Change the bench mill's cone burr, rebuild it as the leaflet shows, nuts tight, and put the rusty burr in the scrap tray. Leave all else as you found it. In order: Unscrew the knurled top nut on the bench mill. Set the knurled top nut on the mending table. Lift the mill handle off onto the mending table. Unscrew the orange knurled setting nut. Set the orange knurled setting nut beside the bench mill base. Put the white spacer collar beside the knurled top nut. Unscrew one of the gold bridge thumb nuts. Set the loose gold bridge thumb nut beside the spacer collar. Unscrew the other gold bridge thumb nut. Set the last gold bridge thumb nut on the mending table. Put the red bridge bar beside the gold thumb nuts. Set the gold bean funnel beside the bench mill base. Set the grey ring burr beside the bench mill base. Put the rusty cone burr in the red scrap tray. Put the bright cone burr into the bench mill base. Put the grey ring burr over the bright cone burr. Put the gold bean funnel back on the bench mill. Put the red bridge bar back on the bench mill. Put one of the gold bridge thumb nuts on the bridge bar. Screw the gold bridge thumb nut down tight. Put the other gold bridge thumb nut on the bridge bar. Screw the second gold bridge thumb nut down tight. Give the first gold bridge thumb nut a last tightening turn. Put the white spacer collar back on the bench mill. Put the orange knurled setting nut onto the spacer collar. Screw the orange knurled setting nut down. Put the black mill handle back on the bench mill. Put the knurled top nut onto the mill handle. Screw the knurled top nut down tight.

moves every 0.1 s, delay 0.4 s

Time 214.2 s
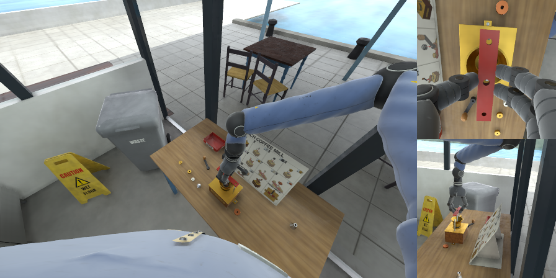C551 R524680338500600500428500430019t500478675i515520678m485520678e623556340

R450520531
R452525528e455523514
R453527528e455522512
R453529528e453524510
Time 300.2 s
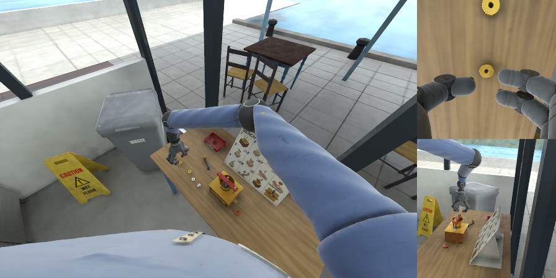C551 R450723390500600500428500430026t500475658i515523660m485523660e540592352

R501499499
hold
hold
hold
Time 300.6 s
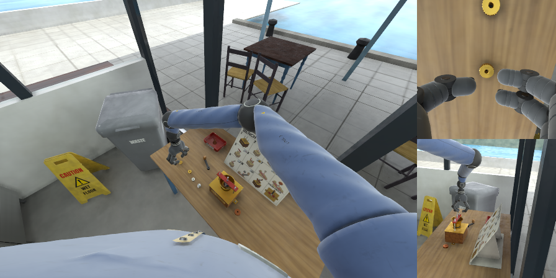C551 R450723390500600500428500430026t500475658i515523660m485523660e540592352

R500510499
R500521499
R500526498e494524491
R501523499e496528490
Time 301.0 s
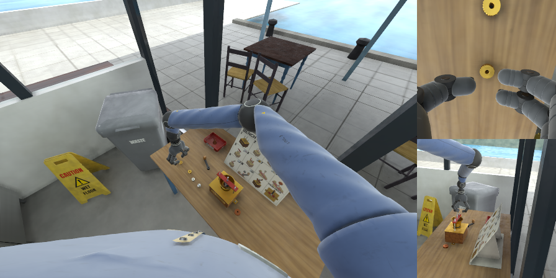C551 R450723390500600500428500430027t500475659i515524660m485524660e540592352

R501518498e496523492
R500512499
hold
R500501499
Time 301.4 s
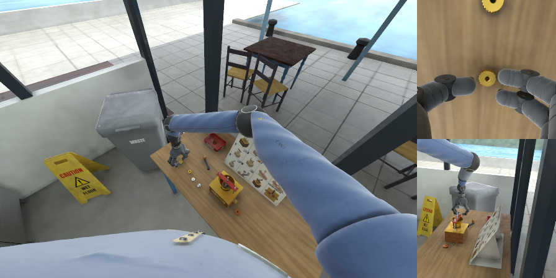C551 R450732390500600500428500430027t500475659i515524660m485524660e539598350

hold
hold
Rt500505500i500496500m500496500
Rt500506500
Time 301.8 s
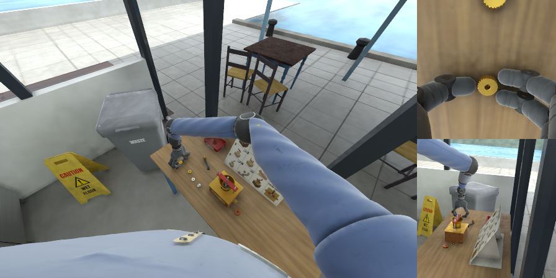C551 R450737390500600500428500430027t500475659i515524660m485524660e538604347

Ri500496500m500495500
Rt500503500i500496500m500495500
Rt500502500i500496500m500496500
Rt500499500i500496500m500495500
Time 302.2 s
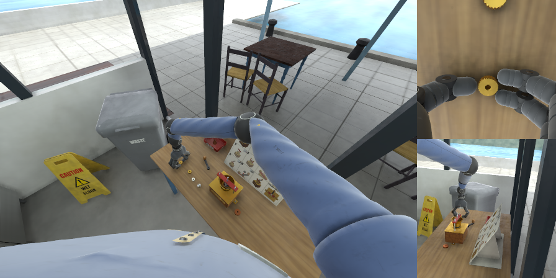C551 R450737390500600500428500430022t500477659i515522660m485522660e538604348

Ri500501500m500499500
Rt500502498i500499499m500499499
Rt500505497i500497498m500497498
hold
